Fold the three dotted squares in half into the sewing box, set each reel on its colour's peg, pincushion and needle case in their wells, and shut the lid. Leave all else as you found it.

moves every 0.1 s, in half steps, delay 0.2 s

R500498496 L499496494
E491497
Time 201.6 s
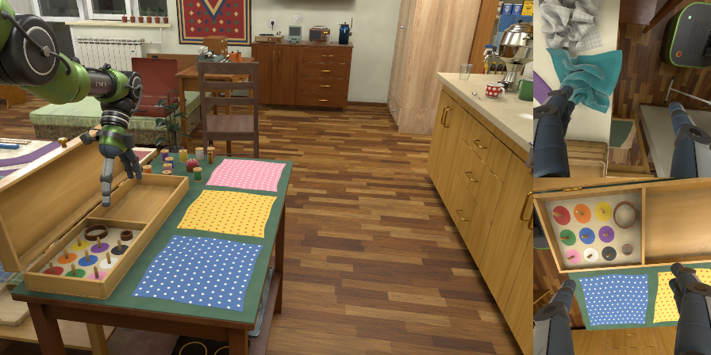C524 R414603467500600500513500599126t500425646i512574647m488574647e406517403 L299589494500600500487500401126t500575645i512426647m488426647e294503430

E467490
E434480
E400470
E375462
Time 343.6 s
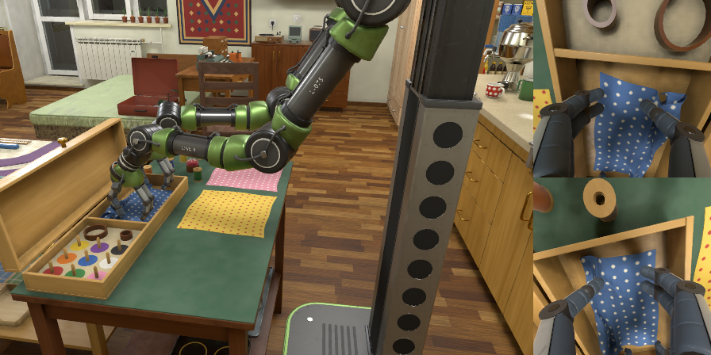C524 R412638543500600500596500474050t500466645i512533647m488533647e514574550 L407639497500600500401500515050t500534646i512467647m488467647e505576465

R506518501500492500500 L498514500
R506520501500492500500 L498516500
R506520501500492500500 L498516500
R508518501500492500500 L500514500
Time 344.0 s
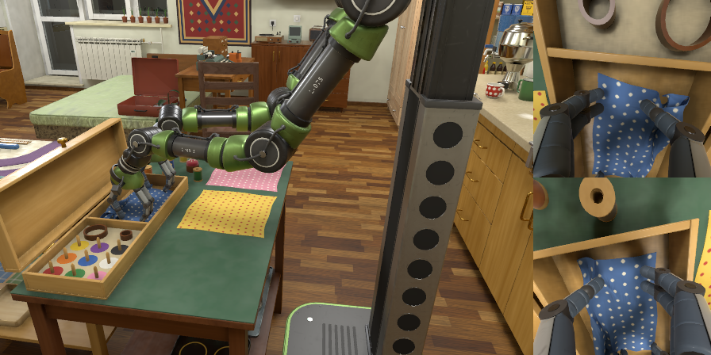C524 R412641543501600500597499478050t500466645i512533647m488533647e515575551 L406642497500600500401500515050t500534646i512467647m488467647e504575465

R506514501 L500510502
R504508500500496500500
hold
R502502500 Li500500499
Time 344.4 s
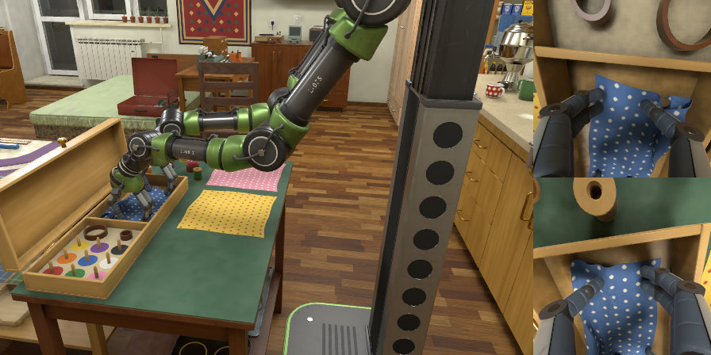C524 R413643543501600500598500481050t500466645i512533647m488533647e515575551 L406643498500600500401500515050t500534646i512467647m488467647e504575465

Lt500500499
L502504500t500501499m500500499
L502504500
Rt500505500i500495500m500495500 Lt500496500i500504500m500505500
Lm500504501
Ri500495500m500495500
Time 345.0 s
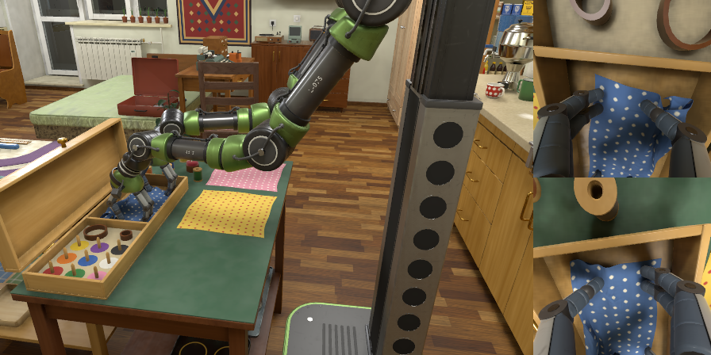C524 R413643543501600500598499482049t500467645i512532647m488533647e515575551 L406643498500600500401500515049t500533645i512467646m488467646e503575465

Rt500505500i500495500m500495500 Lt500496501i500504501m500504501
Rt500505500i500495500m500495500 Lt500496500i500504500m500505500
Rt500505500i500495500m500495500 Lt500496500i500504500m500505500
Rt500505500i500495500m500495500 Lt500495500i500505500m500505500
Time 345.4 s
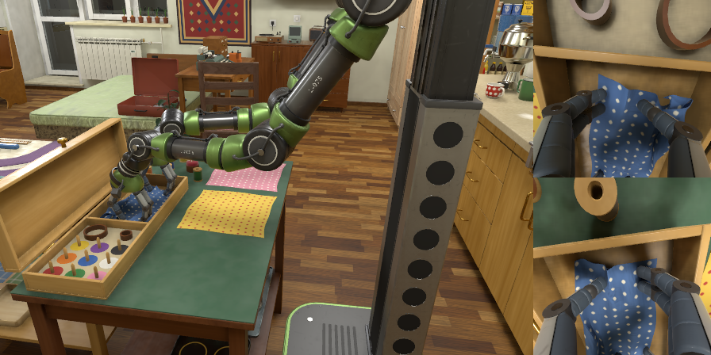C524 R413643544501600500598499482037t500472645i512526647m488527647e515575551 L406643498500600500401500515040t500529645i512472647m488471647e503574465

Rt500505500i500495500m500495500 Lm500505500
Rt500505500i500495500m500495500 Lt500496500i500504500m500505500
Rt500505500i500495500m500495500 Lt500495500i500505500m500505500
Rt500505500i500495500m500495500 Lm500505500
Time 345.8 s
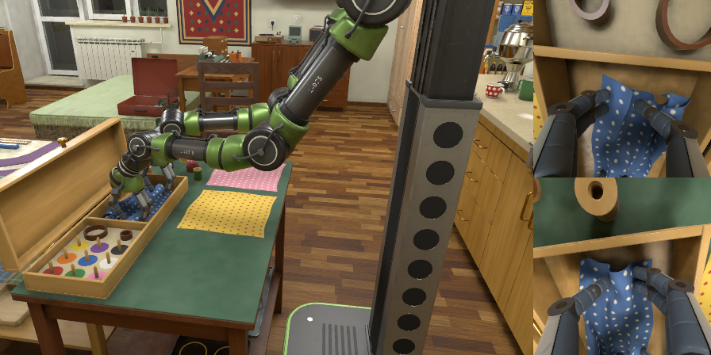C524 R413643544501600500598500482028t500477645i512521647m488522647e515575551 L406643498500600500401500515032t500525645i512476646m488476647e503574465

Rt500505500i500495500m500495500 Lt500496500i500504500m500505500
Rt500505500i500495500m500495500 Lt500496500i500504500m500505500
Rt500504500i500495500m500495500 Lt500496500i500504500m500505500
Rt500504500i500495500m500495500 Lt500496500i500504500m500505500
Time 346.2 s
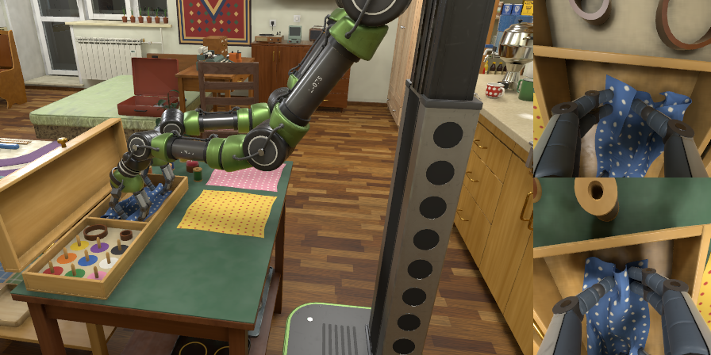C524 R413643544501600500598500482017t500482645i512515647m488517647e515575551 L406643498500600500401500515022t500520645i512481646m488481646e504575465

Rt500504500i500495500m500495500 Lt500496500i500504500m500504500
Rt500504500i500495500m500495500 Lt500496500i500504500m500504500
Rt500504500i500495500m500495500 Lt500496500i500504500m500504500
Rt500504500i500495500m500495500 Lt500496500i500504500m500504500
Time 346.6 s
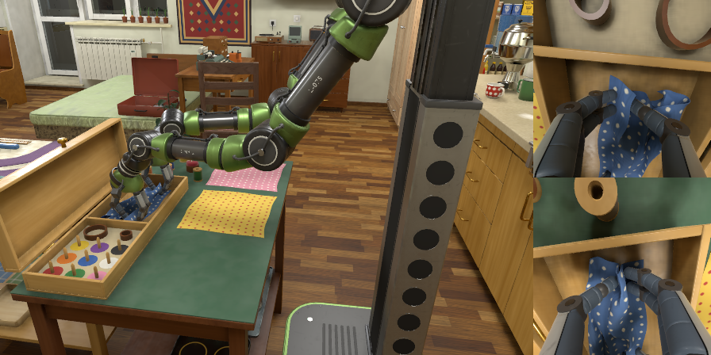C524 R413643543501600500598500482007t500487645i512510647m488512647e515575551 L406643498500600500401500515013t500516645i512485646m488486646e504575465

Rt500505500i500495500m500495500 Li500504500m500504500
Rt500505500i500494500m500494500 Lt500497500i500504500m500504500
Rt500500499i500494499m500494499 Lt500497500i500504500m500504500
Rt500500499m500492499 Li500504500m500504500
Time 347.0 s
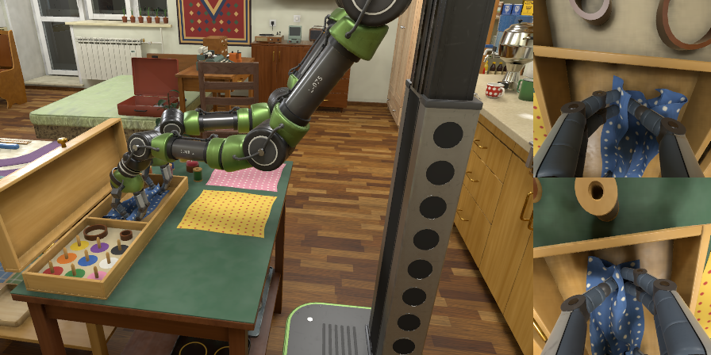C524 R413643543500600500598500482000t500489646i512506648m488508648e515575551 L406643498500600500401500515004t500511645i512490646m488491646e504575465

Rt500509496i500493496m500493496 Lt500496500i500504500m500504500
Rt500522490i500485492m500485492 Li500504500m500504500
Rt500532481i500477486m500477486 Lt500498500i500505500m500505500
Rt500534479i500474484m500475485 Lt500501500i500506500m500506500
Li500506500m500502500
